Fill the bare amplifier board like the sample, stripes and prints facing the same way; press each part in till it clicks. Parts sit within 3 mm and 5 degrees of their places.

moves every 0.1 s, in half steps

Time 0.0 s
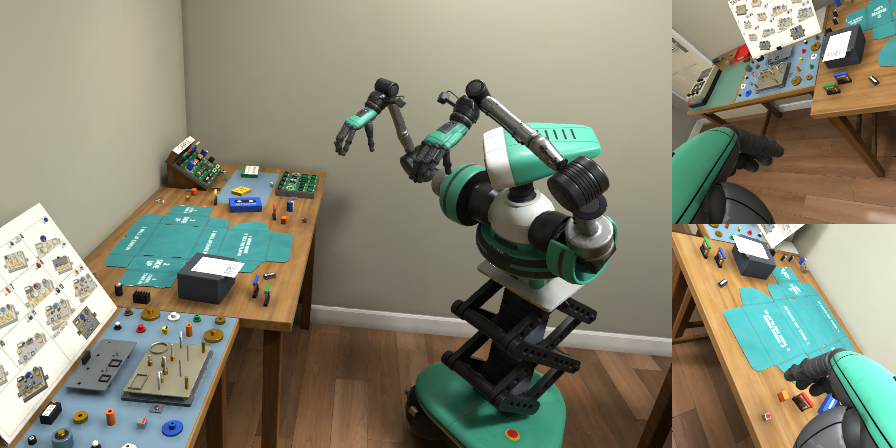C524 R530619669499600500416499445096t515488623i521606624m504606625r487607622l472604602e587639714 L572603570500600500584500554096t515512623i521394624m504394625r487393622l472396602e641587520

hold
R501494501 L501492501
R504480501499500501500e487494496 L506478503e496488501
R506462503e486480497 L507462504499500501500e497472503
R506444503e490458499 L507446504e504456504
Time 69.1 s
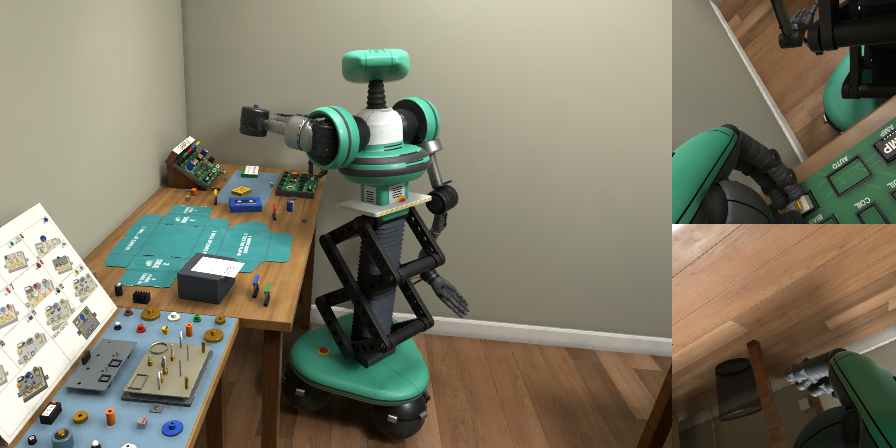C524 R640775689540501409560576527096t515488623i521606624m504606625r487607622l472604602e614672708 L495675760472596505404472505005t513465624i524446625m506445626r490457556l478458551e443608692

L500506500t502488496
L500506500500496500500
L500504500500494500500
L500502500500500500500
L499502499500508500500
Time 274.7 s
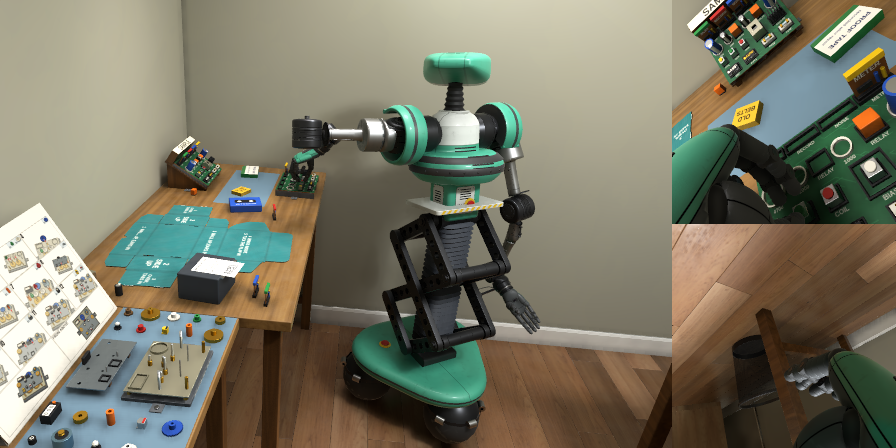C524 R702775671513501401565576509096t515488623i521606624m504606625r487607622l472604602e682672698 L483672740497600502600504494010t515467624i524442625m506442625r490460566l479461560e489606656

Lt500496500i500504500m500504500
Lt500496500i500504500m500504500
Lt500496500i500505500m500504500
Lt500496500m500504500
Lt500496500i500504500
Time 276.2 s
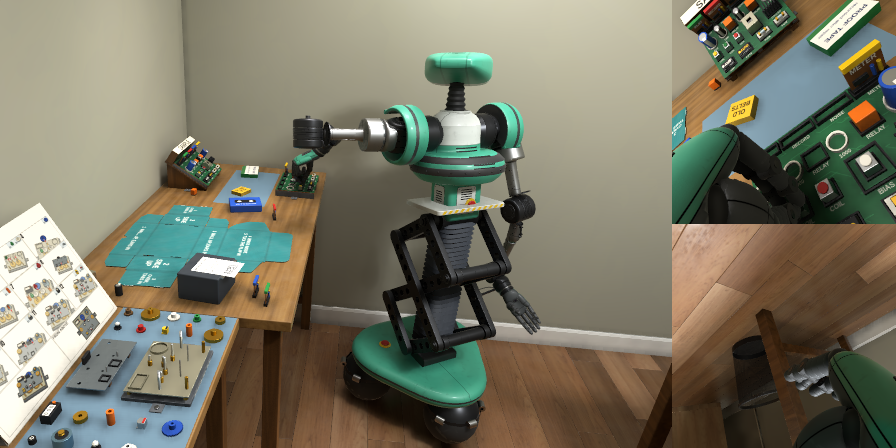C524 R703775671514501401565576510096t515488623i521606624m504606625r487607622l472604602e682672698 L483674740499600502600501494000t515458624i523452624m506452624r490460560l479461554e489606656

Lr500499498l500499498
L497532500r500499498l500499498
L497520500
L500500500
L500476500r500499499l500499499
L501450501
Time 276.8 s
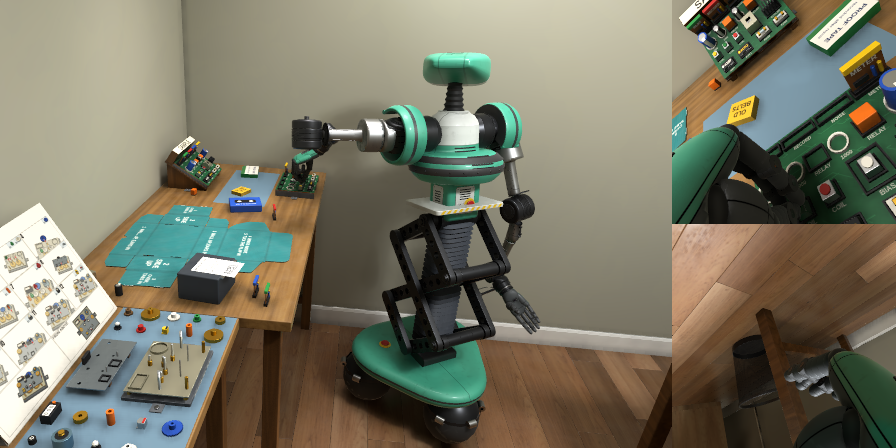C524 R702775671513501401565575509096t515488623i521606624m504606625r487607622l472604602e682672698 L483671740500600501600500494000t515458624i523451625m507451624r490459557l478459552e489606656

L503430500l500499499
L501426499m499504498r499499499
L500434500
L500446500r499499499
L500464500
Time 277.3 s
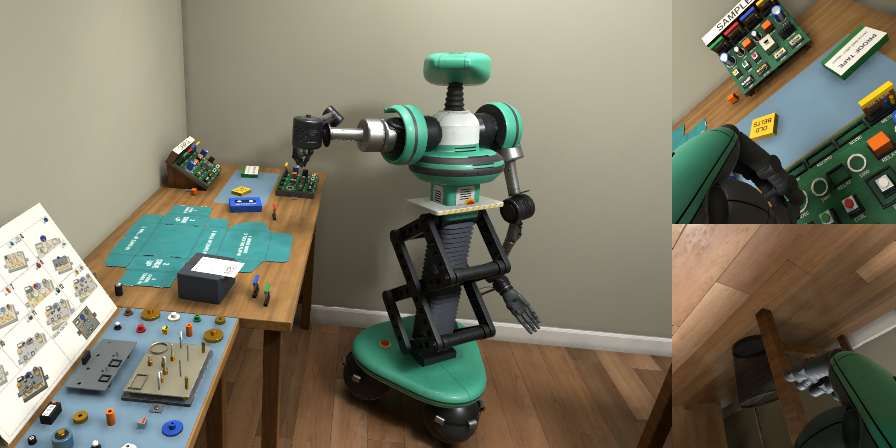C524 R702775671513501401565576509096t515488623i521606624m504606625r487607622l472604602e682672698 L483655740500600501600500494000t515458624i524450625m506451625r490457556l478458551e489604654

L500482500
Lt501494498i499503499m500503499r500499499l500499499
Lt500498500i500501500m500501500r500500501l501500501
Lr500501502l501501502
Lr500501503l501502503
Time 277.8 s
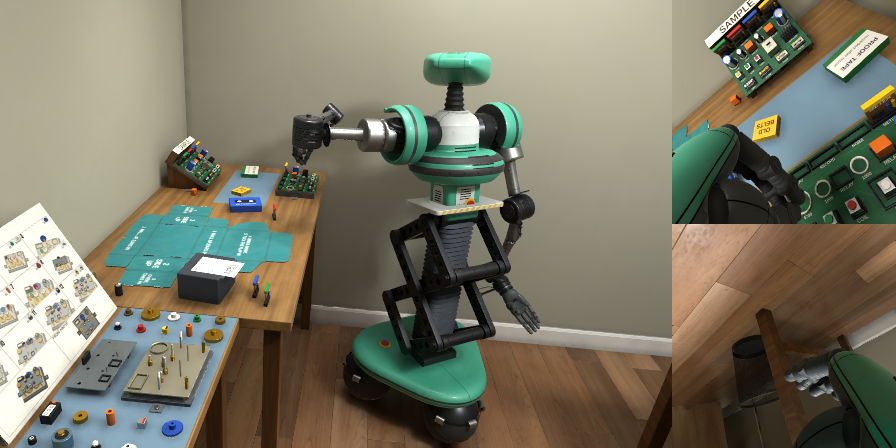C524 R702775671513501401565576509096t515488623i521606624m504606625r487607622l472604602e682672698 L483654740500600501600500494000t515459624i524450625m506450625r490458557l478458552e489604654

Lt500496499i499502499r500501503 B501503505
Ll500501502 B501507513
Lr500500502 B502513524
Ll501500501 B503519533
B505524543
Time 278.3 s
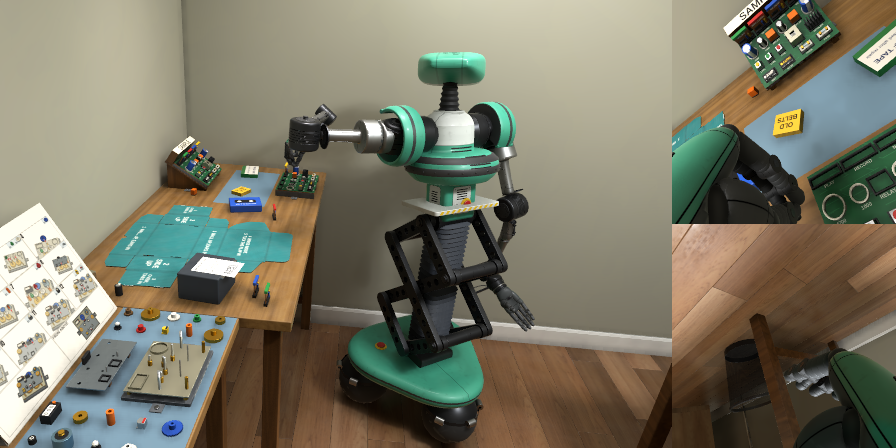C524 R697775676520501402564576514096t515488623i521606624m504606625r487607622l472604602e677672700 L474654729500600500600500501000t515458624i524450625m506450625r490459560l479460555e487604645

B505529551
B506533560
B506538567
B506541574
B506545578
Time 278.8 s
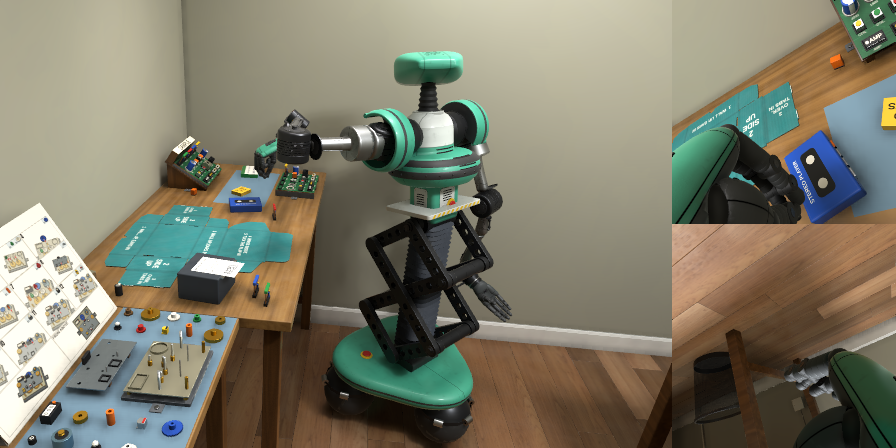C524 R680775688542501409559576528096t515488623i521606624m504606625r487607622l472604602e656672707 L450654689500600500597500523000t515458624i524450625m506450625r490458561l479460555e481604613

B506547583
B507548586
B507549588
Lt501497498m500501499 B507550588
B506550588
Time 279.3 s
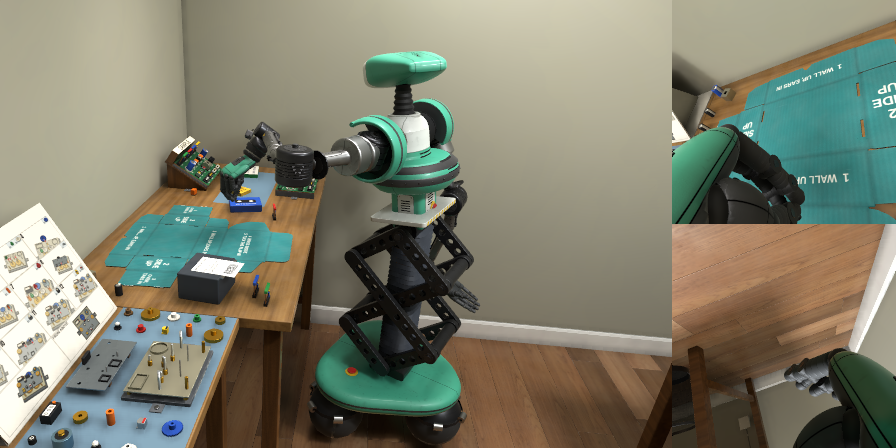C524 R653775697567501426548576544096t515488623i521606624m504606625r487607622l472604602e624672708 L433654630500600501586500551000t515458624i524450625m506450625r490458561l479460555e486604567

B506548587
Lt500496499 B506547584
B506544579
B506541574
B506538568
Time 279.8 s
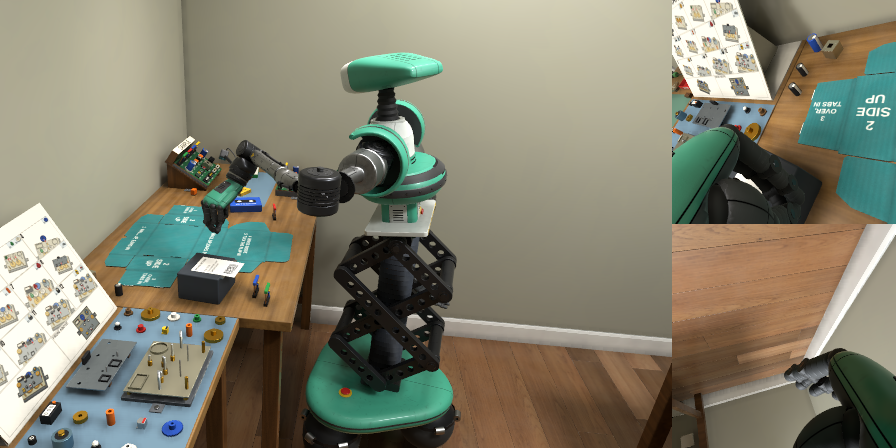C524 R629775698584501445536575555096t515488623i521606624m504606625r487607622l472604602e596672700 L434654578500600501570500571000t515458624i524450625m506450625r490458561l479460555e503604526

B506534561
B505530552
B504524544
B504519534
B503513525
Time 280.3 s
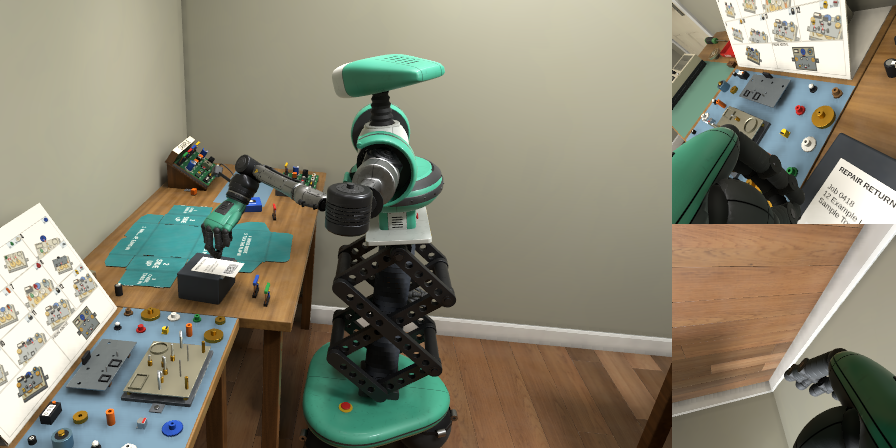C524 R612775695592501461525575561096t515488623i521606624m504606625r487607622l472604602e580672692 L442654541500600501556500583000t515458624i524450625m506450625r490458561l479460555e518604504

B502508514
hold
hold
hold
hold
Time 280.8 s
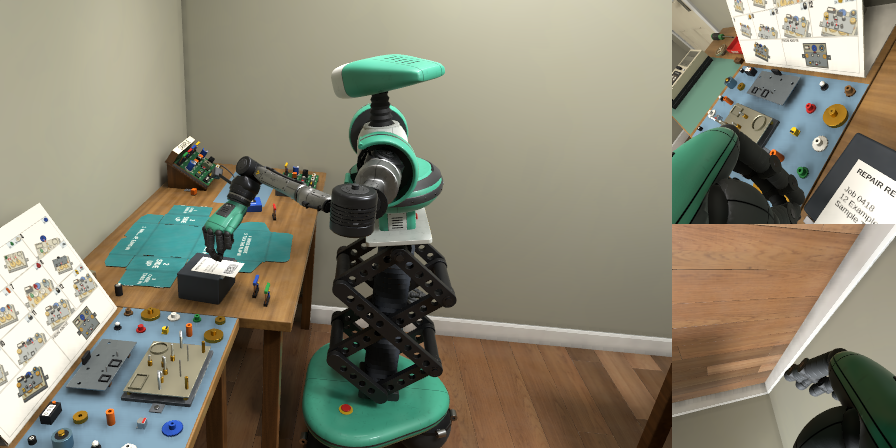C524 R611775695593501463524576561096t515488623i521606624m504606625r487607622l472604602e578672691 L443654539500600500555500584000t515458624i524450625m506450625r490458561l479460555e521604501

hold
L475500500
L446500500500502500500t500501500i500498500m500498500r500501501l500500501
L414500501t500510501i502489501m500488501r500500502l500501502
L394502501500502500500t500518500i502481501m500482500r500499503l501502503
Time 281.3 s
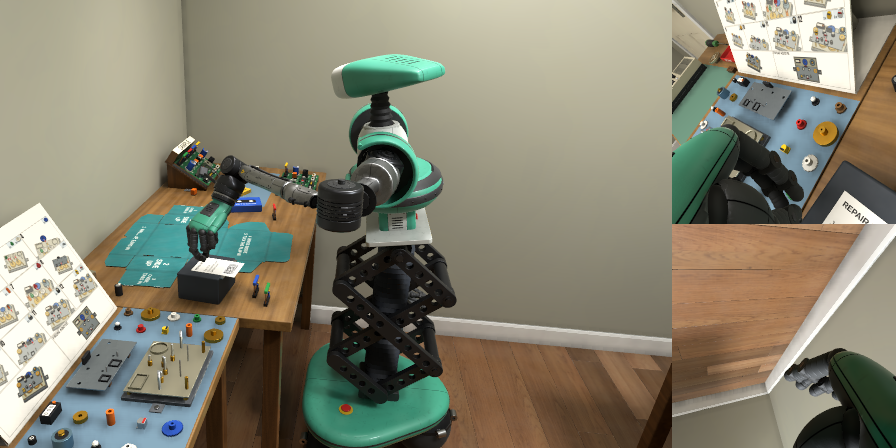C524 R611775695593501463524576561096t515488623i521606624m504606625r487607622l472604602e578672691 L434654538500600500555500583000t515461624i524446625m506446625r490459562l478460556e514602503

L383506501500504500500t500517500i500482500m500483500r500500503l501501503
L381510500r500500502l500500502e419486547
L383514499499504501500e422488552
L384518500r500501501l500500501e425494558
L385526501m500499500
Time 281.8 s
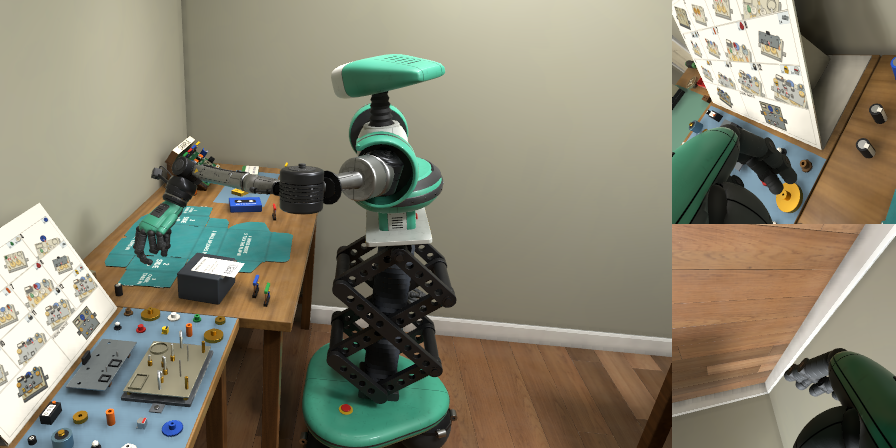C524 R611775695593501463524576561096t515488623i521606624m504606625r487607622l472604602e577672691 L402658539501600500558499582034t515478624i524429625m506429625r490459565l479461559e493600516

L387534500500502503500r500501501
L397544499500504503500
L414550499
L441550500499502501500
L466542500
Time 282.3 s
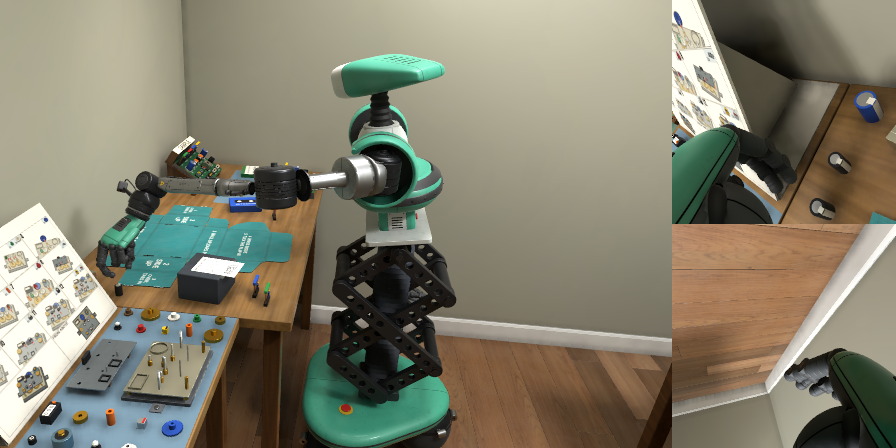C524 R611775695593501463524576561096t515488623i521606624m504606625r487607622l472604602e577672691 L381669539501600501559499580034t515478624i524428625m506429625r490460566l479461559e478606533

L484528499
L496514499
hold
hold
hold
L501518501
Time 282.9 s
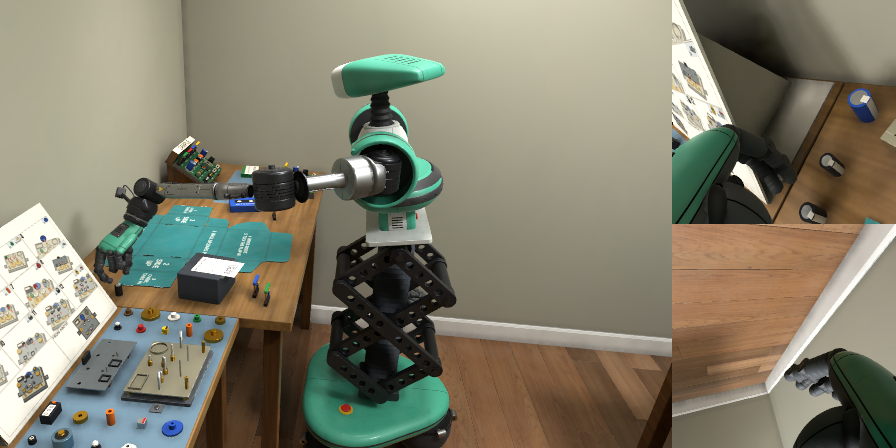C524 R611775695593501463524576561096t515488623i521606624m504606625r487607622l472604602e577672691 L380672539500600500559500580034t515478624i524428625m506429625r490460566l479461559e476608536

L503534503499498501500
L503540503e497510506
L501530501
L500518500
L503510500
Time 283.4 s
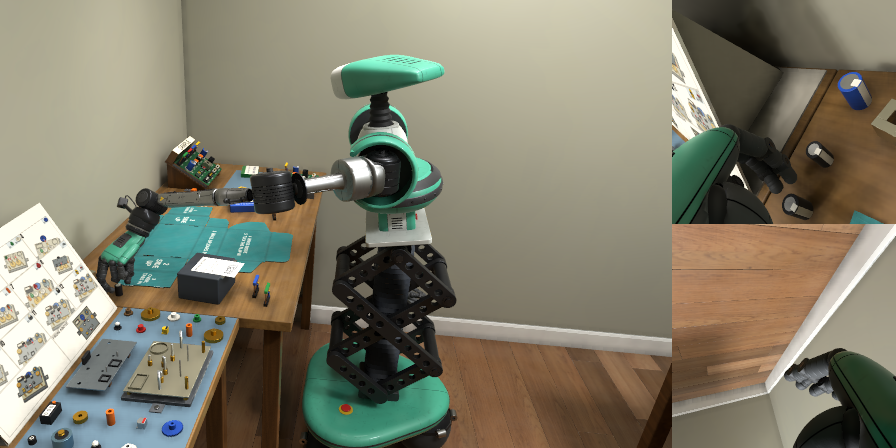C524 R611775695593501463524576561096t515488623i521606624m504606625r487607622l472604602e578672691 L380679540500600500559501581034t515478624i524428625m506429625r490460566l479461559e476611537

L500504500
L500502500
hold
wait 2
Lt500496500i500505500m500505500
hold
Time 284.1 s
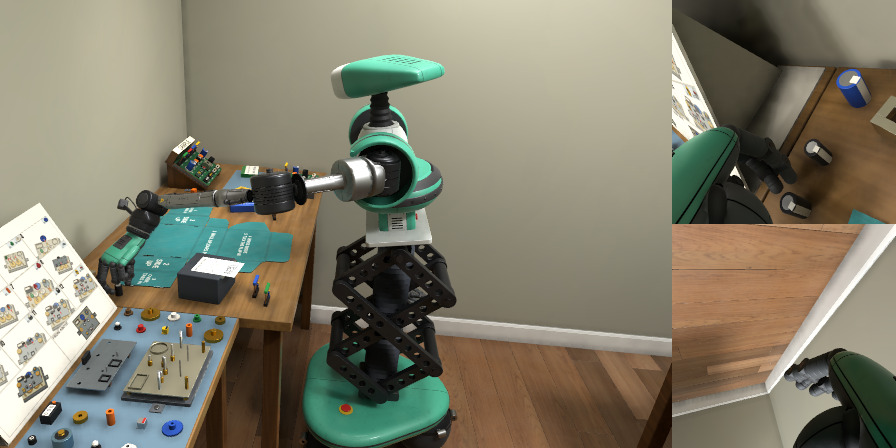C524 R611775695593501463524576561096t515488623i521606624m504606625r487607622l472604602e578672691 L380680540500600500559501581034t515478624i524429625m506429625r490460566l479461559e476611537

Lt500496500i500505500m500505500
Lt500497500i500506500m500505500
Lt500497500i500505500m500505500
Lt500497500i500506500m500505500
Lt500496500i500506500m500505500
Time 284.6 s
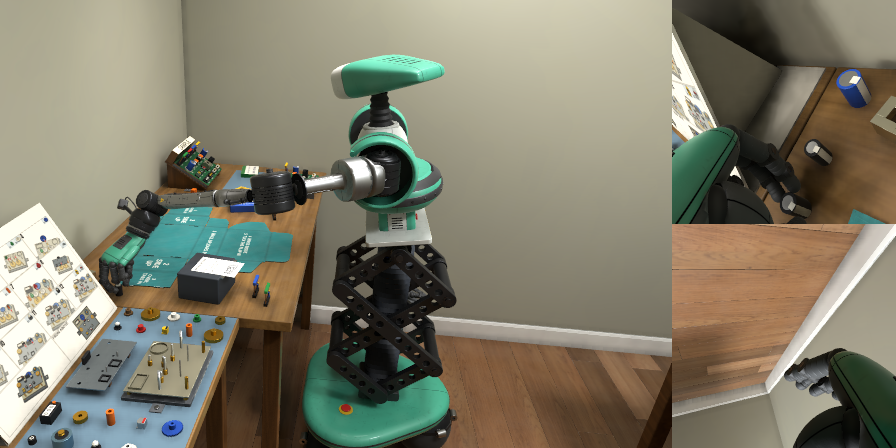C524 R611775695593501463524576561096t515488623i521606624m504606625r487607622l472604602e578672691 L380680540500600500559501581018t515472624i524439626m506438625r490460566l479461559e476611537

Lt500496500i500506500m500505500
Lt500496500i500506500m500505500
Lt500501500i499501500m500503500
Lt500496499i499503499m500501499
Lt501490497i499504498m500503498r500500498l500499498
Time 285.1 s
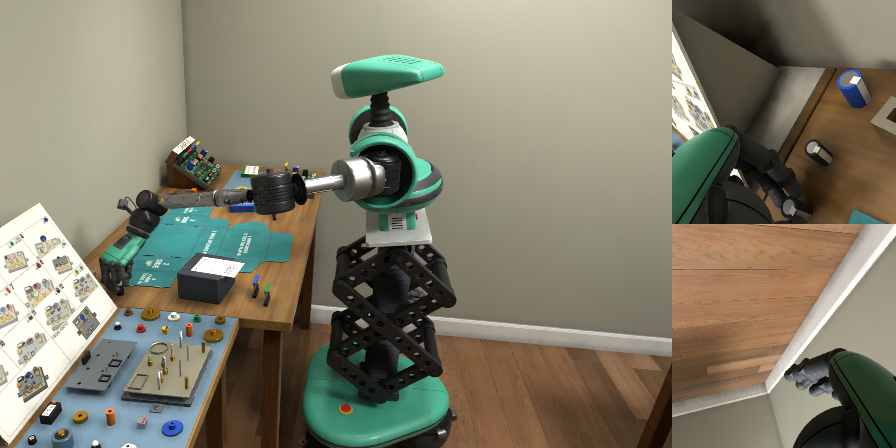C524 R611775695593501463524576561096t515488623i521606624m504606625r487607622l472604602e578672691 L380680540500600500559501581012t515471625i524443626m506443626r490460566l479461559e476611537

Lt501487496i499506497m500504497r500500497l501500497
Lr500500497l501499497
L500494500t501488497i498506498m499505498r500500497l501499497
L500488500t501489497r500500497
L500476500r500500497l500500498
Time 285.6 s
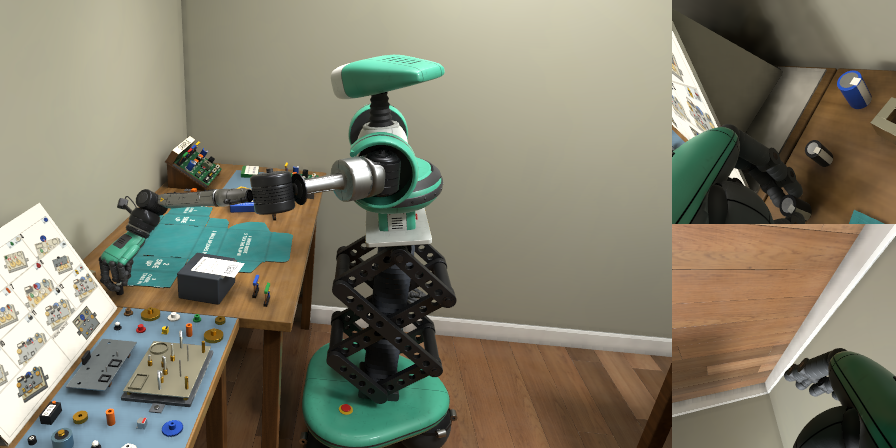C524 R611775695593501463524576561096t515488623i521606624m504606625r487607622l472604602e578672691 L380679540500600500559501581010t515468624i524443626m506442625r490460561l479460555e476611537

L500464500i499507498r500500497l500500498
L500450500
L500438500r500499498l500499498
L501438501
L500444500
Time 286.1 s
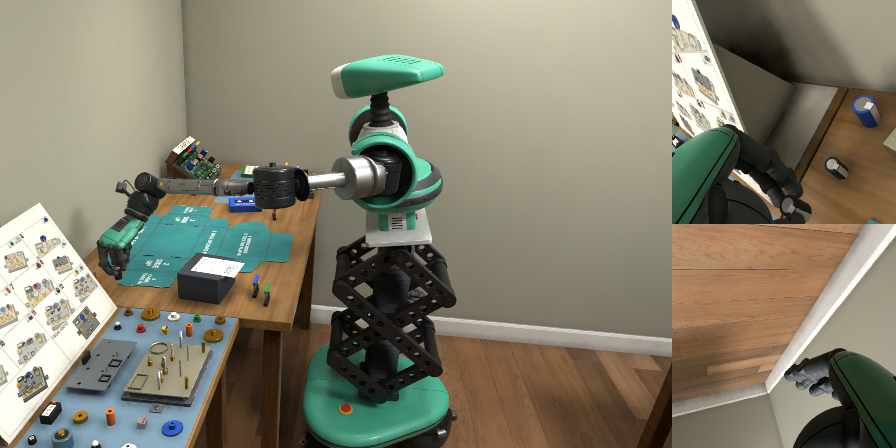C524 R611775695593501463524576561096t515488623i521606624m504606625r487607622l472604602e578672691 L380667540499600499559501581010t515468624i524444626m506443625r490459558l478459552e477606535

L500462500r500499499l500499499
hold
L500496500
Lr499499499
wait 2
B500500494
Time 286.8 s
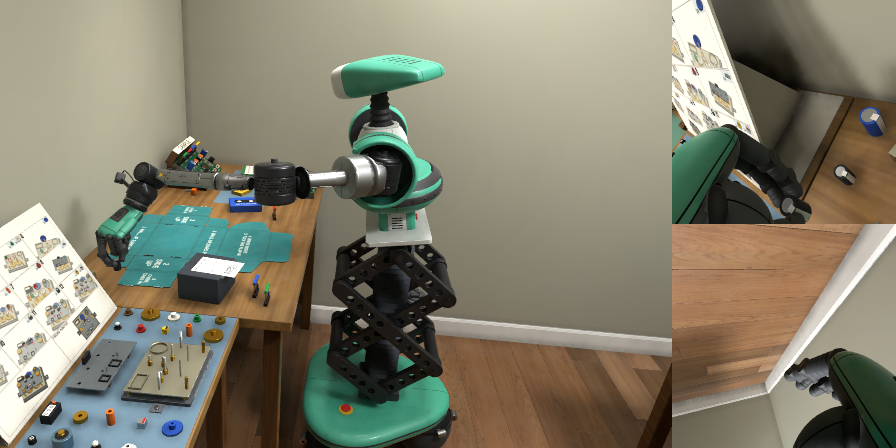C524 R611775695593501463524576561096t515488623i521606624m504606625r487607622l472604602e578672691 L380662540500600500559501581010t515468624i524444626m506443625r490458556l478458551e477604535

B499499484
B498499471
B497499460
B497499449
B496499439
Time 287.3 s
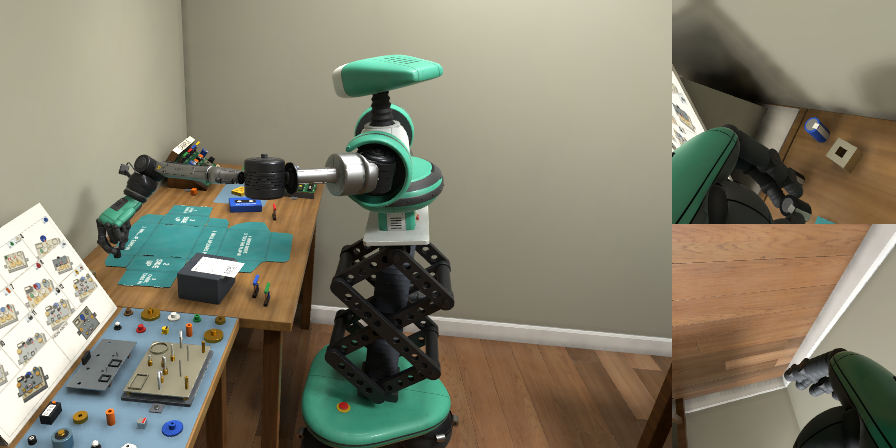C524 R619775689588501453530576558096t515488623i521606624m504606625r487607622l472604602e586672688 L373662559500600500567501574010t515468624i524444626m506443625r490458556l478458551e469604544

B496499430
B495499424
B495498419
B494498416
B494498414
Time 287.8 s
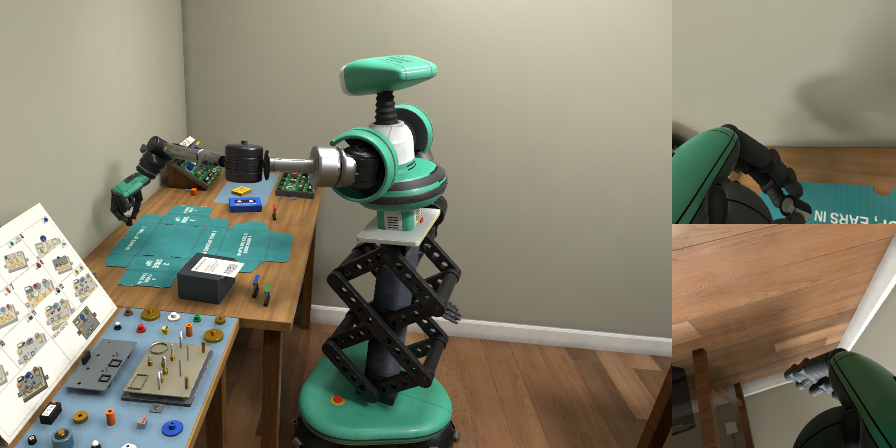C524 R636775671573501432544575548096t515488623i521606624m504606625r487607622l472604602e603672679 L364662611500600500584501554010t515468624i524444626m506443625r490458556l478458551e453604571

B494499415
B495499418
B495499423
B496498429
B496499437
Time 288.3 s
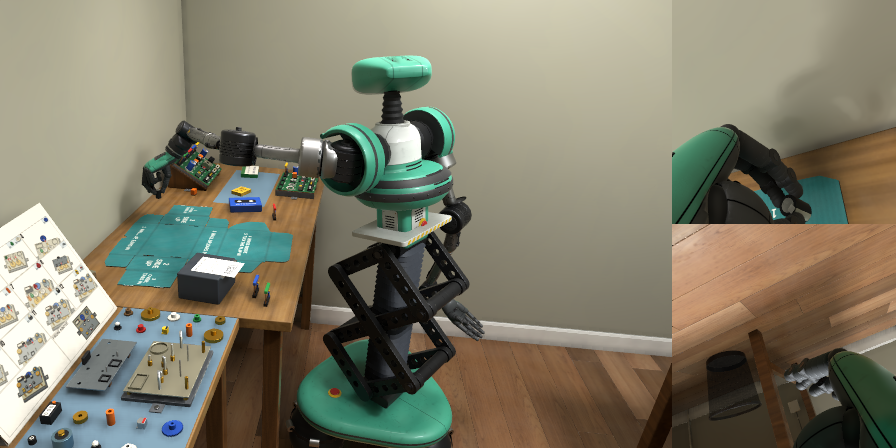C524 R647775650553501415555575535096t515488623i521606624m504606625r487607622l472604602e619672665 L369662660500600500595501531010t515468624i524444626m506443625r490458556l478458551e444604602

B497499447
B497499457
B498499468
B499500480
hold
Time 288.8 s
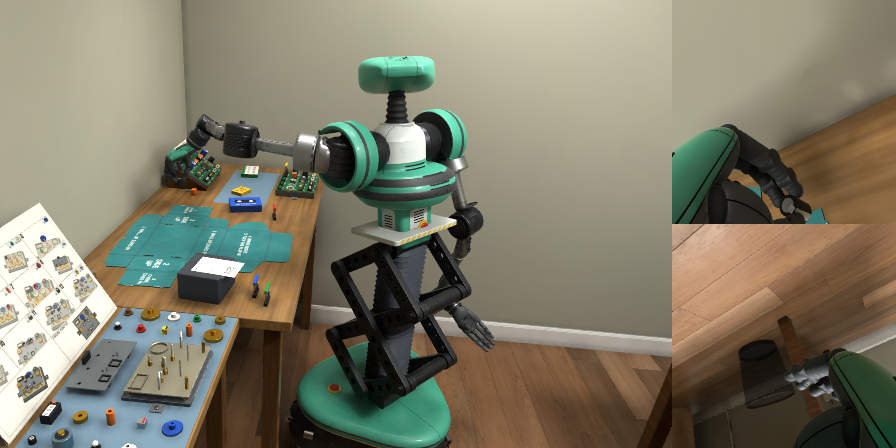C524 R651775636539501408560576526096t515488623i521606624m504606625r487607622l472604602e625672656 L379662691499600500599501515010t515468624i524444626m506443625r490458556l478458551e443604618

L499500499501500499500
hold
hold
hold
L525498514500506500500
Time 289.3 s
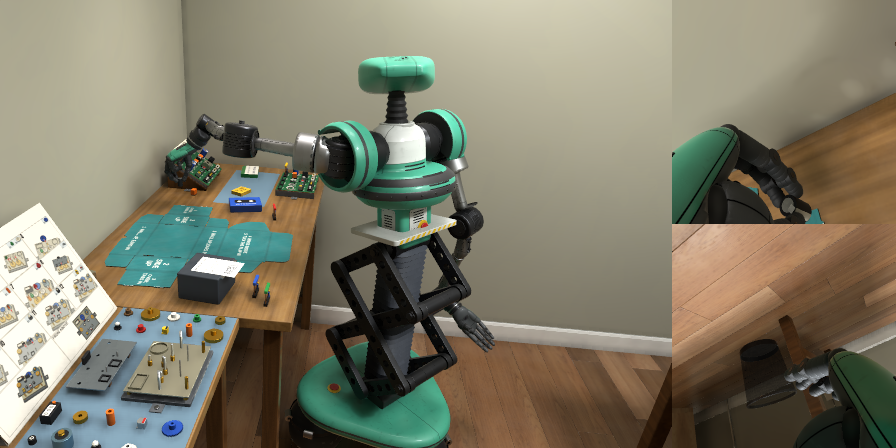C524 R651775636539501408560576526096t515488623i521606624m504606625r487607622l472604602e625672656 L378662691500600500599500515010t515468624i524444626m506443625r490458556l478458551e443604618

L555500530500512500500t500490497i498508497
L589498550501518501500
L610498559501522501500e500492500
L620498566501526501500e503490508
L623502566500526500500e506494520
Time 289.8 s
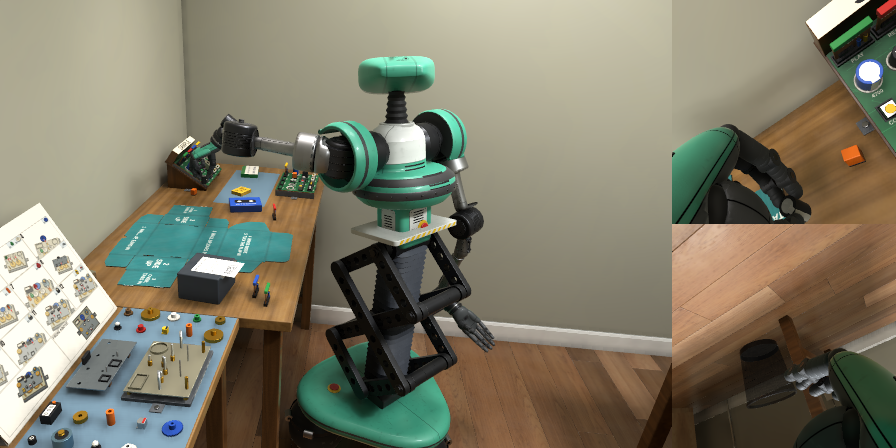C524 R651775636539501408560576526096t515488623i521606624m504606625r487607622l472604602e625672656 L400662703499600501600501499010t514468624i524444626m506443625r490458556l478458551e443603618

L622502568501526499500e508496528
L623504566501526499500e511496537
L620504566501528501500e514498542
L622506565501526501500e518500549
L622506568501526501500e523502554
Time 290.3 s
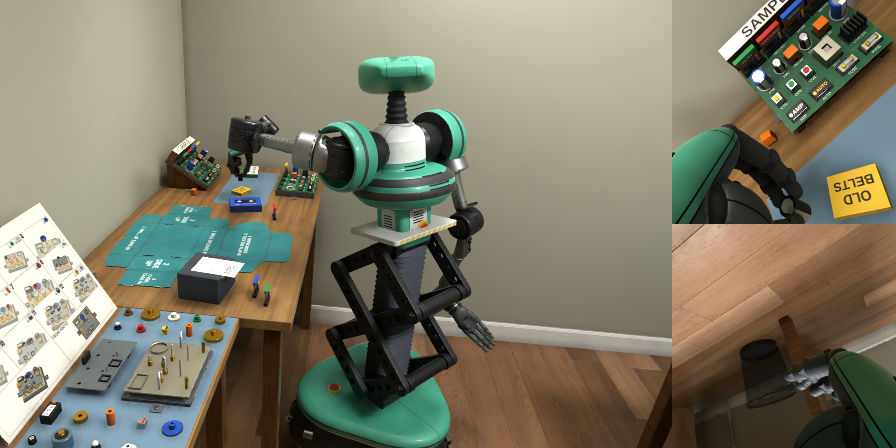C524 R651775636539501408560576526096t515488623i521606624m504606625r487607622l472604602e625672656 L430663719498600502597503477010t514468624i524444626m506443625r490458556l478458551e446602627

L623508566500526500500e528504559
L623512566500526500500e533508561
L619512565501526501500e538508564
L613516562501524501500e541510561
L602520557501522501500e542512557
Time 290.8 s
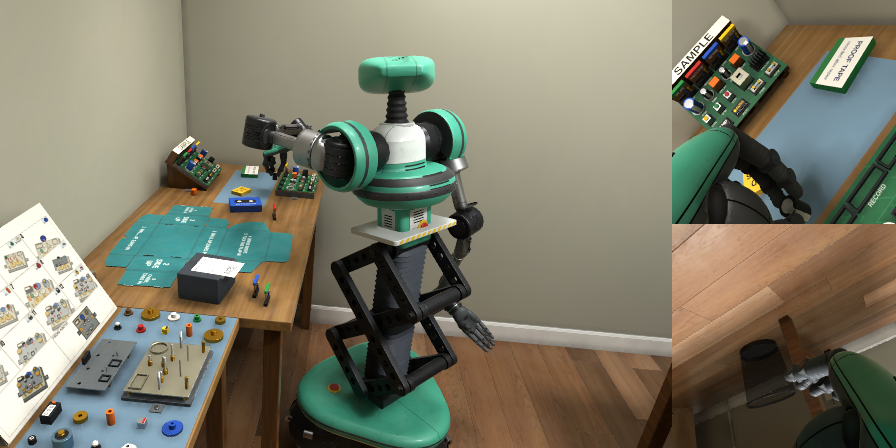C524 R651775636539501408560576526096t515488623i521606624m504606625r487607622l472604602e625672656 L458666734497600503590504458010t514468624i524444626m506443625r490458556l478458551e455604643

L579524542501518501500e534514542
L555522530501512501500e524512527
L528516514501506499500
L511508506
hold
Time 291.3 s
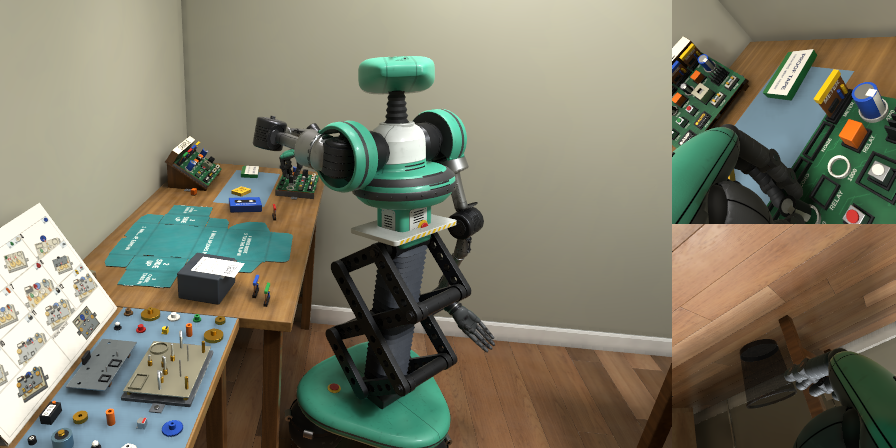C524 R651775636539501408560576526096t515488623i521606624m504606625r487607622l472604602e625672656 L473671742498600504585504448010t514468624i524444626m506443625r490458556l478458551e460607650

hold
L500500500t502489497
hold
hold
L501504499497496500500t501491498i499506498m501504499
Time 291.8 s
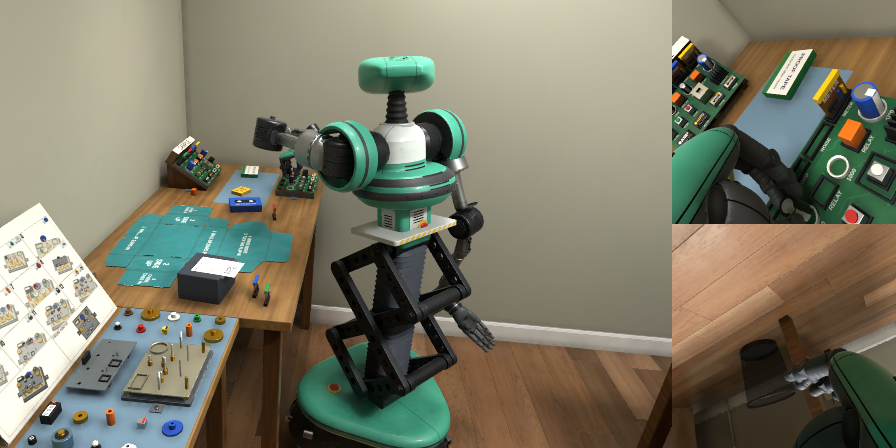C524 R651775636539501408560576526096t515488623i521606624m504606625r487607622l472604602e625672656 L473671742498600504585504448010t515469624i524444626m506443625r490458556l478458551e460607650

L501508499496492499500t501492498m501503499
L501508499t501493499i499505499
L499504499t501493499m500503499
L499504499t501494499r500500501l501500501
L500506500i499504498m500502499l501501501
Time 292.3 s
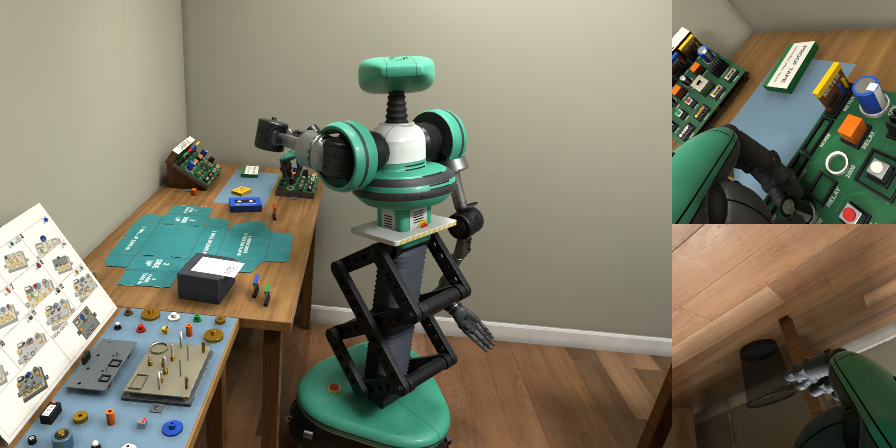C524 R651775636539501408560576526096t515488623i521606624m504606625r487607622l472604602e625672656 L473673742498600502587503451011t514470625i524445626m507443626r490458557l478458552e461608651

L500508500500496500500r500500502
L500508500500494500500l500501501
L500504500500500500500t502494499i499503499
L501502499500508500500l500500501
Lr500501501
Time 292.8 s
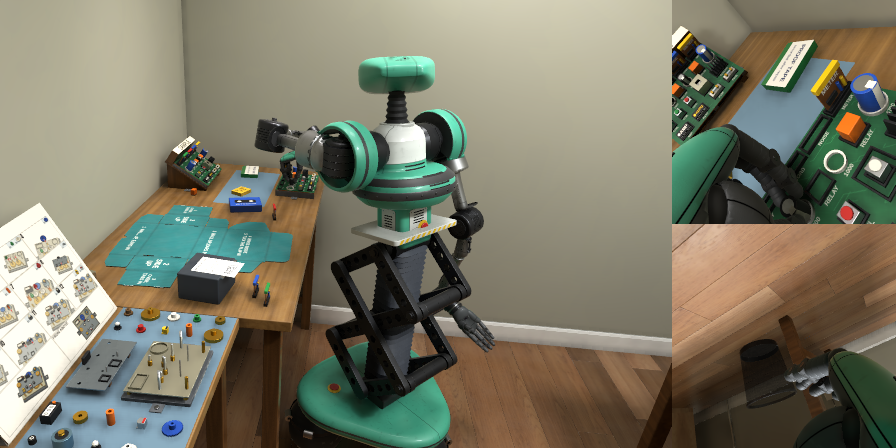C524 R651775636539501408560576526096t515488623i521606624m504606625r487607622l472604602e625672656 L474673742498600502586503450011t515469625i524444626m507442625r490458559l478459553e462608651

L500502500500500500500
Ll501500501
hold
hold
Lt501497499i499502499m500501499
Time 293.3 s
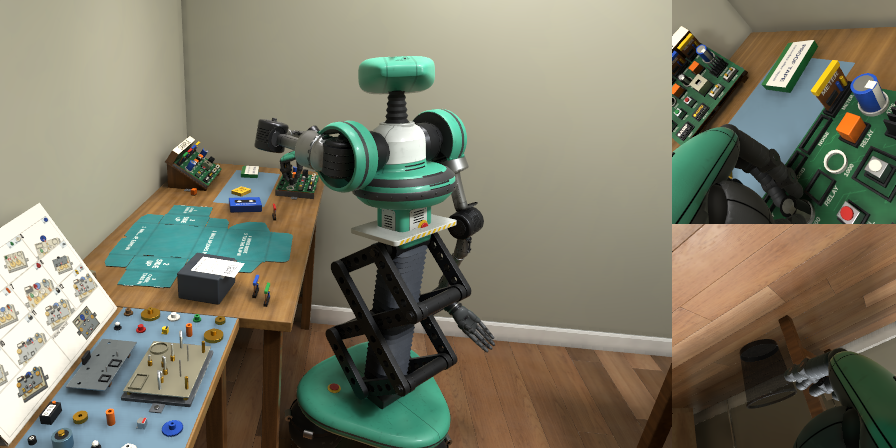C524 R651775636539501408560576526096t515488623i521606624m504606625r487607622l472604602e625672656 L474673742498600502587503451011t515469625i524444626m507443625r490459560l479459554e462608651

Lt499500500i500501500m500501500l500500499
Lt500501500i500499500m500499500
Lt500502500i500498500m500498500
Lt500502500i500497500m500497500
Lt500503500i500497500m500497500
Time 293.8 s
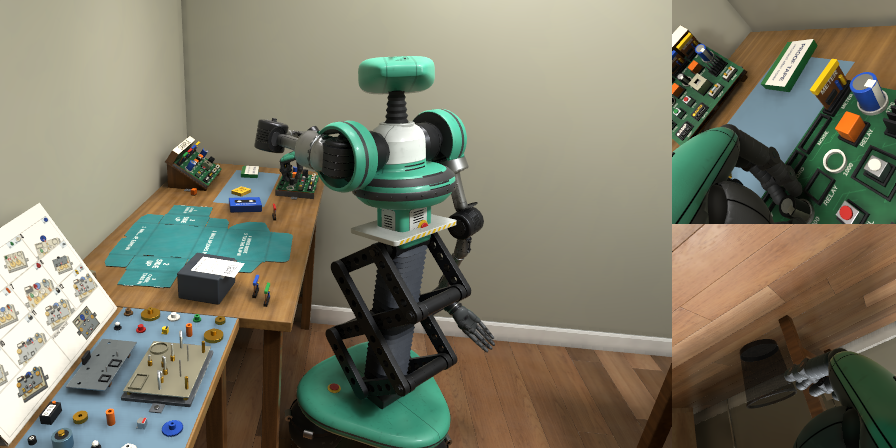C524 R651775636539501408560576526096t515488623i521606624m504606625r487607622l472604602e625672656 L474674742498600502587503451017t515472625i524441626m507440625r490459559l478459553e462609651

Lt500507500i500489500m500491500r500500502l500500502
Lt500504500r500502503
Lt500501500i500493500r500502503
Lr500501503l500500502
hold
Lr500500502
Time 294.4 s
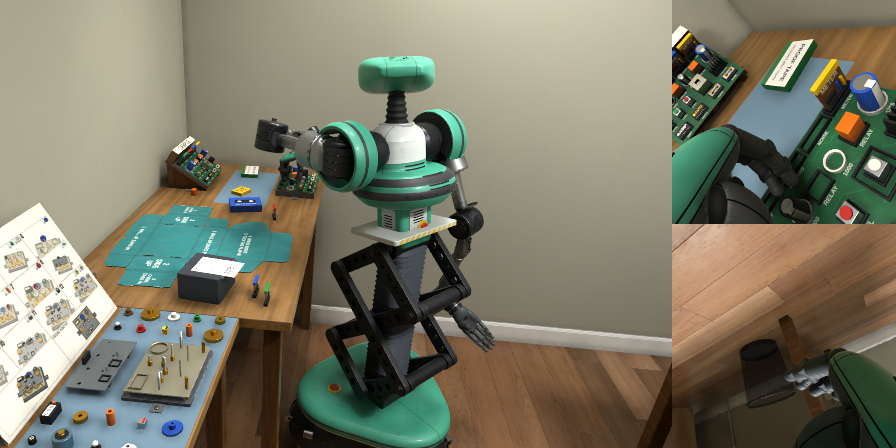C524 R651775636539501408560576526096t515488623i521606624m504606625r487607622l472604602e625672656 L474674742498600502587503451029t515476625i524431626m507431625r490460564l478460556e462608651

L500494500r500500502l500500502
L500484500
L500478500r500499501
L500478500l501501501
L500484500l501501502
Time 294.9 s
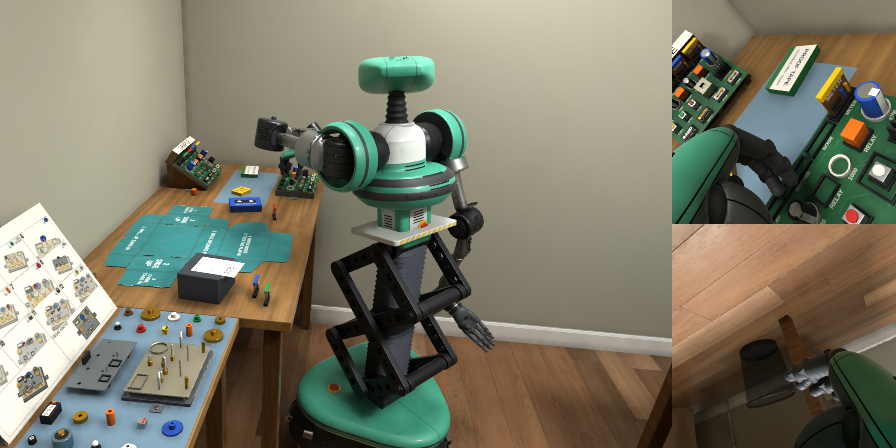C524 R651775636539501408560576526096t515488623i521606624m504606625r487607622l472604602e625672656 L474670742498600502587503451029t515476625i524431626m507431625r490460566l478460559e461607651

Ll501501501
hold
hold
Lt500493500i500507500m499505500
hold
Lt500493499i500507499m500505500
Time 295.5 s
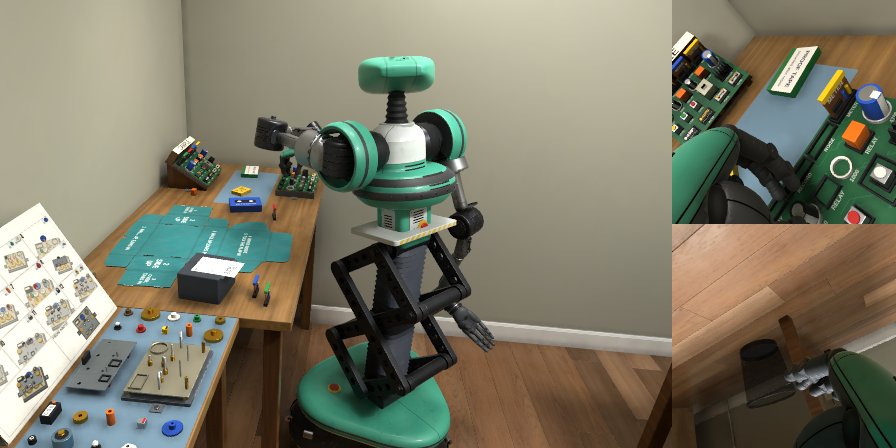C524 R651775636539501408560576526096t515488623i521606624m504606625r487607622l472604602e625672656 L474669742498600502587503451018t515470625i524437626m506436625r490460566l479461559e461607651

Lt500494499i500507499m500505500
Lt500495500i500506500m500505500
Lm500505500
Lt500496500i499505500m500505500
Lt500495500i500506500m500505500
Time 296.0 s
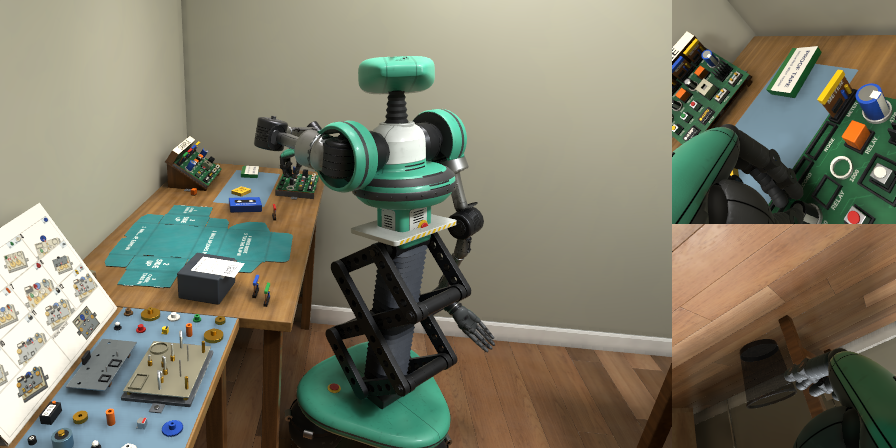C524 R651775636539501408560576526096t515488623i521606624m504606625r487607622l472604602e625672656 L474669742498600502587503451004t515463625i524445626m506443626r490460566l479461559e461607651

Lt500495500m500505500
Lt500495500m500505500
L500500497499504499500t500496499i499503499m500502499
L500498497496510496500t501492497i498505498m500504498r500500498l500500499
L500502497496512496500t501488495i498506497m500505497r500500497l501500497
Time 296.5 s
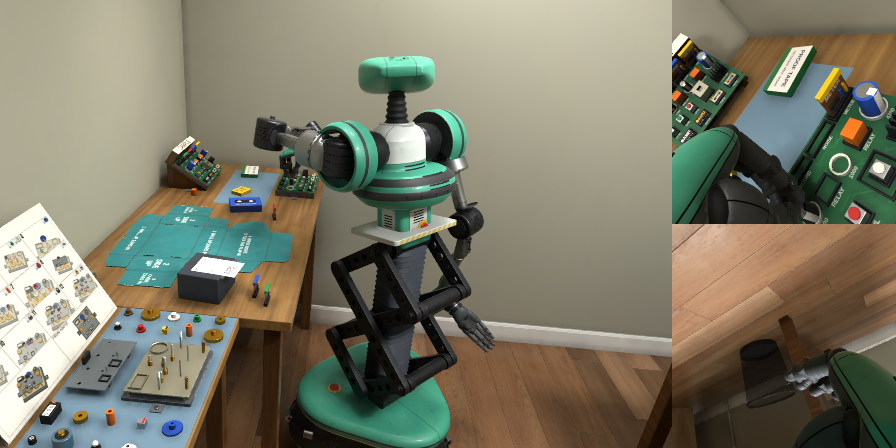C524 R651775636539501408560576526096t515488623i521606624m504606625r487607622l472604602e625672656 L474669742500600501585500447000t515457624i523450625m506449625r490460565l479461559e461607650

L501508499497508497500t500496499i499502499m500502499r500500497
L501514499r500500497l501500497e500500500
L499518501r500500497e503500503
L497526500t501493498i499504499m499503499r500499498l500499498
L497532500t502490496i499506498m499505498r500499498l500499498
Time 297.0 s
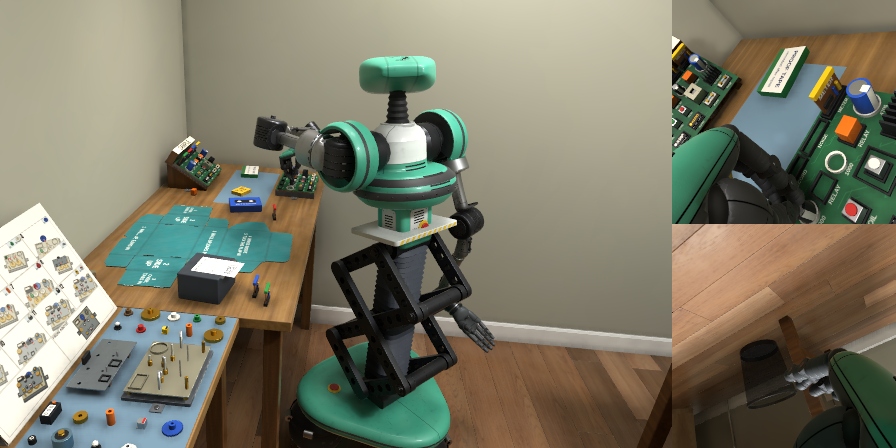C524 R651775636539501408560576526096t515488623i521606624m504606625r487607622l472604602e625672656 L474670742500600501583500445000t514457624i523450625m506449625r490460561l479460555e460606650

L496536499r500499497l500499498
Ll500499498
L496524499r500499498l500499498
L499506499
L499488499r500499498
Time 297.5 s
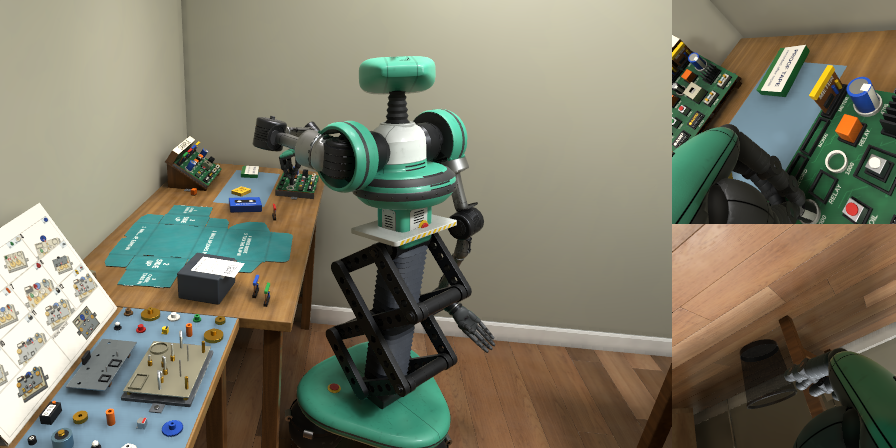C524 R651775636539501408560576526096t515488623i521606624m504606625r487607622l472604602e625672656 L474670742501600500583499445000t515457624i524451625m506450625r490458557l478458552e460607650

L500470500
L501458499r499499499l500500499
L503462497
L501476499
L499490501
